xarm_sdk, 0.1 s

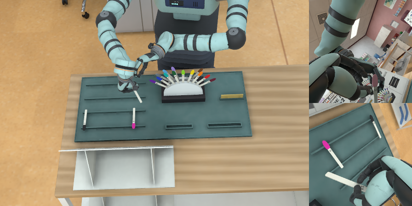R 592 -158 167, -35 49 -80, 11 -83 -55, 1, tips 15 27 90, 16 46 92, 6 37 56. L 542 -148 209, 67 -33 -66, -52 43 -74, 16, tips 13 -25 105, 20 -54 105, 5 -53 105. Base. Camera 1625 192 1605, -56 -14 -82, -17 98 -6
right.set_servo_cartesian([592.0, -157.7, 166.6, -145.4, 13.5, 17.1])
right.set_gripper_position(14)
right.move_thumb(14.5, 27.3, 90.4)
right.move_index(16.0, 45.6, 91.7)
right.move_middle(5.5, 36.9, 56.1)
left.set_servo_cartesian([541.9, -147.8, 208.8, -131.7, 6.5, -122.2])
left.set_gripper_position(167)
left.move_thumb(13.0, -25.1, 104.7)
left.move_index(19.8, -53.7, 105.2)
left.move_middle(5.1, -53.4, 104.8)
base.move(0.0, 0.0, 0.0)

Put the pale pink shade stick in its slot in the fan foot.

right.set_servo_cartesian([592.0, -157.8, 166.5, -145.4, 13.5, 17.1])
right.set_gripper_position(0)
right.move_thumb(14.9, 30.6, 88.9)
right.move_index(16.0, 43.0, 90.3)
right.move_middle(5.5, 36.9, 56.0)
left.set_servo_cartesian([541.6, -153.4, 203.8, -130.7, 7.5, -123.1])
left.set_gripper_position(168)
left.move_thumb(13.3, -25.6, 104.6)
left.move_index(20.0, -52.9, 105.3)
left.move_middle(4.9, -52.7, 104.7)
base.move(-0.1, 0.0, 0.0)
